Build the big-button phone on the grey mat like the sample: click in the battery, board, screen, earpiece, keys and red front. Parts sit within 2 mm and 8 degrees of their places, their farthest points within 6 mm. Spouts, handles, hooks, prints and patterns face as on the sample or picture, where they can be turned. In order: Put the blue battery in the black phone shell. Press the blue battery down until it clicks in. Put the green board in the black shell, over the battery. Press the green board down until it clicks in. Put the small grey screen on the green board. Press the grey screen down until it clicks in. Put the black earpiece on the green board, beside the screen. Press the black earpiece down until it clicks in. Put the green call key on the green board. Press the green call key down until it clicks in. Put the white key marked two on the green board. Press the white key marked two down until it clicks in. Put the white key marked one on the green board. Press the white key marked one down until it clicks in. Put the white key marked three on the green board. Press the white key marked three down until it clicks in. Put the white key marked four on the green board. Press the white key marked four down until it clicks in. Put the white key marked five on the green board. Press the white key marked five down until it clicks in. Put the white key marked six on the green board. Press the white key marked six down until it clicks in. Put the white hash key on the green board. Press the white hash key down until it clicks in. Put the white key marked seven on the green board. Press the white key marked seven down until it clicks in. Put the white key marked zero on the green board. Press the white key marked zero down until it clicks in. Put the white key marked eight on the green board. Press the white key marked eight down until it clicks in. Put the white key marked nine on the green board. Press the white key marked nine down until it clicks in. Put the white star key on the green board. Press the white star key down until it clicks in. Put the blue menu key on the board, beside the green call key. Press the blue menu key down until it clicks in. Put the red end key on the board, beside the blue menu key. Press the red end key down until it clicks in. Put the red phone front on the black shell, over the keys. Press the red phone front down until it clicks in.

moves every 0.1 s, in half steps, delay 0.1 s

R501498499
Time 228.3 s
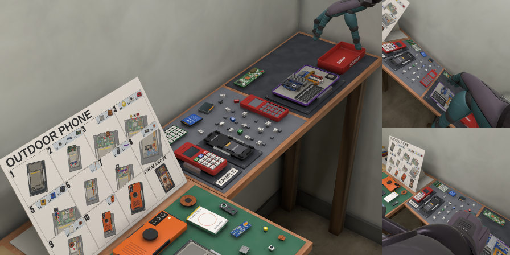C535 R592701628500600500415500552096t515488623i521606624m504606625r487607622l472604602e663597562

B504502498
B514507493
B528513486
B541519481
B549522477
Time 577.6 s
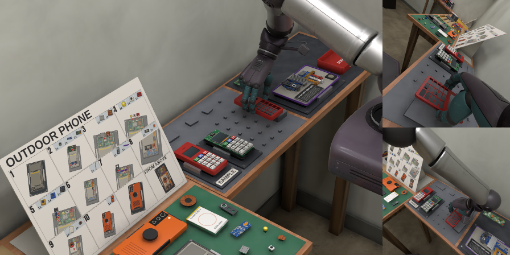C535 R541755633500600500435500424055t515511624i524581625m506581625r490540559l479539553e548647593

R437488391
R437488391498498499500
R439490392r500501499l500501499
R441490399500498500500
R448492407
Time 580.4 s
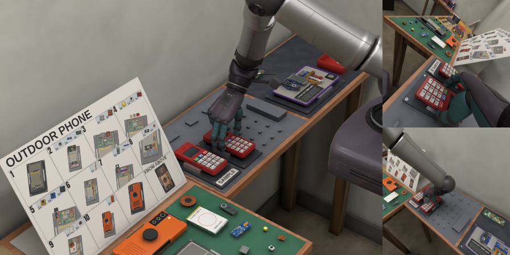C535 R519759597501600500437500423055t515511624i524581625m506582625r489542556l478542551e538639566

hold
Rt502516498i499493499m500492498r500501500
hold
hold
hold
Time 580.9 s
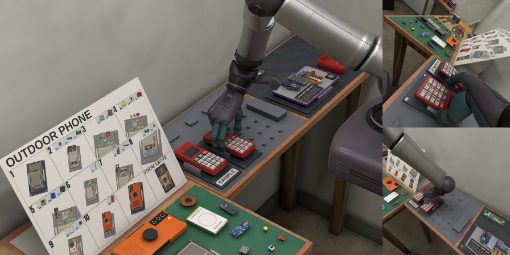C535 R519759597501600500437500422055t515511624i523581625m507581625r490543556l478542551e538639566

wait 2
Rt501508500i500496500m500496500
Rt501500500i500499500m500499500
Rt500498500i500502500m500502500
Rt500496500i500504500m500504500
Ri500504500m500504500
hold
Rr500499502l500499501
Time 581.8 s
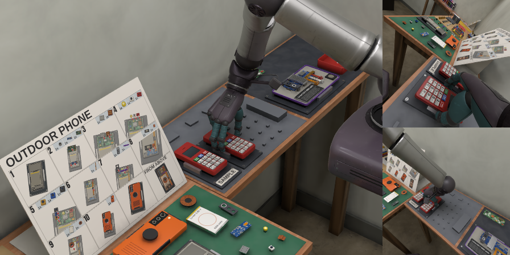C535 R519759597501600500437500422064t515507624i524586625m507586625r490543556l478542551e538639566

Rr500498506l501498505
R502492501r500499504l501497505
R502482501r500499506l501498506
R503472500t500501500r500499505l500500503
R503468500l500501503
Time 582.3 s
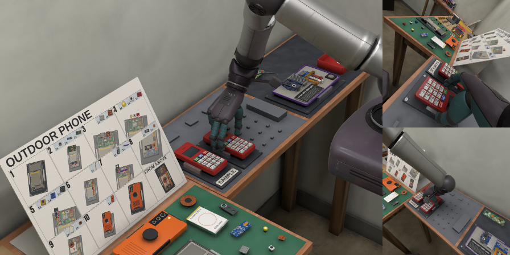C535 R519758597501600500437500422065t515506624i524586625m507586625r490541562l478539557e538638566

R481472488496500505500l501500502
R447484467487500513500r500500501
R435494460483500515500
R456502471
R483508489
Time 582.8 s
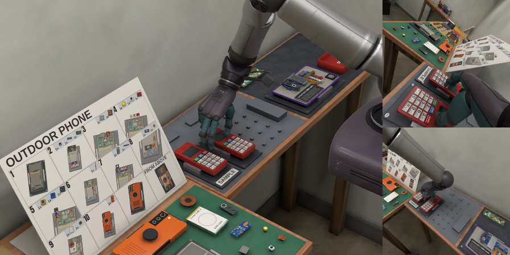C535 R510754591494600493437491423064t515507624i524586625m507586625r490540566l479539559e539637565

R500516497
R503522500
R503526500
R503530500
hold
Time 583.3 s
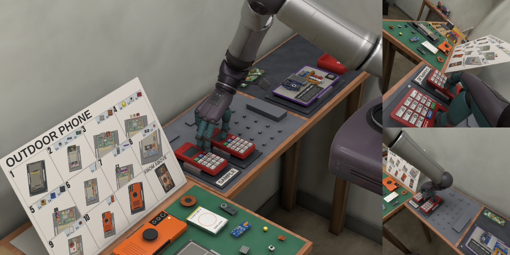C535 R510756591495600494437492423064t515507624i524586625m507586625r490540566l479539559e538638565

R504528498
Rt499499501
hold
hold
R506510499t499488501i500511500m500511500
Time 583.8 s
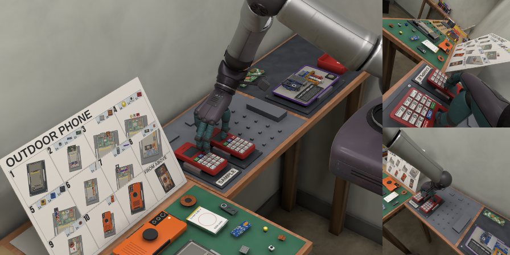C535 R510756591496600495437494423064t515507624i524586625m507586625r490540566l479539559e538638564

R507488500494500505500t499484500i500513500m500513500
R520456507494508505500t500482499
R537422514496518505500t500486497i500504500
R567408521500536500500t500499500
R589418525504550495500t500504501
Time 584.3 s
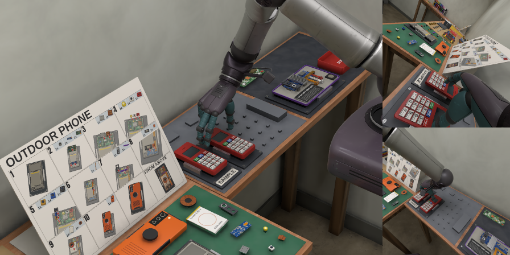C535 R513748592494600494432492427095t515489623i524599625m507599625r490540566l479539559e541633564

R604432532505558494500
R606442533505560491500t500503501e557434475
R597450532503554492500
R580458527503546492500t500501500
R559468518502534494500
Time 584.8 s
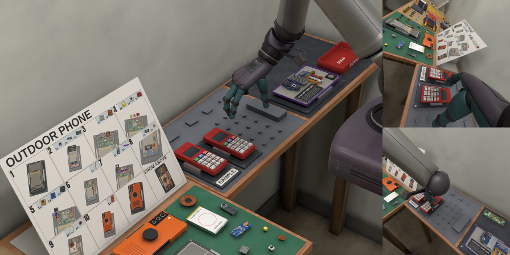C535 R534734599498600499408497461091t515494625i524599625m507599625r490540566l479539559e554616559

R539478512501522496500
R521488506500512497500
R510496503
hold
hold
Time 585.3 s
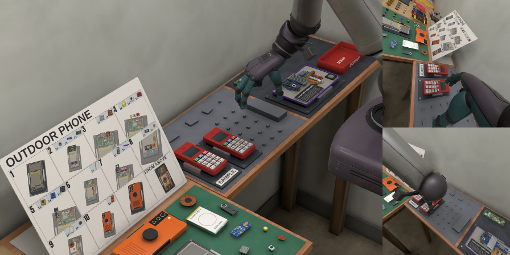C535 R541730601500600500403500475090t515494625i524599625m507599625r490540566l479539559e560611557

hold
hold
hold
hold
hold
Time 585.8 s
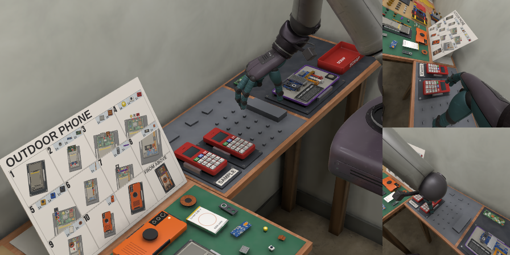C535 R541730601500600500403500474090t515494625i524599625m507599625r490540566l479539559e560611557

hold
hold
hold
hold
hold
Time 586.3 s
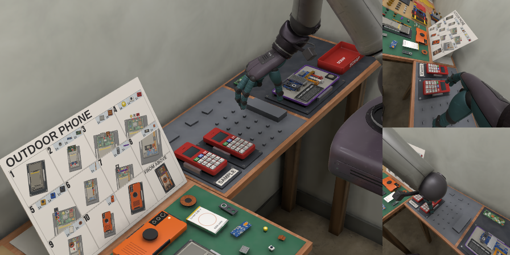C535 R541730601500600500403500474090t515494625i524599625m507599625r490540566l479539559e560611557

done
